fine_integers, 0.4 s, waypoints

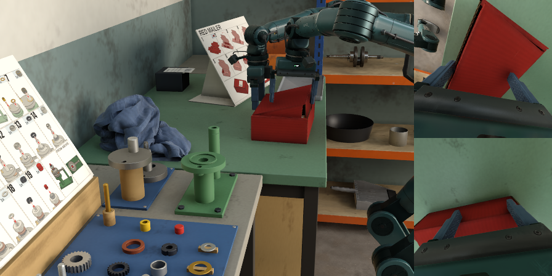R 588 -26 70, -3 1 -100, -6 -100 -1, 95. L 479 52 104, 8 -2 -100, 97 21 7, 110. Base. Camera 397 1533 523, 21 -91 -34, -98 -22 -3
58790,-2617,6962,-31335,917,535,9548,47863,5198,10430,19249,23858,499,11000,0,0,0

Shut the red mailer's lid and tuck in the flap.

58633,-2602,6906,-31342,860,647,9548,44518,5073,10888,19540,24437,-211,11000,0,3,1
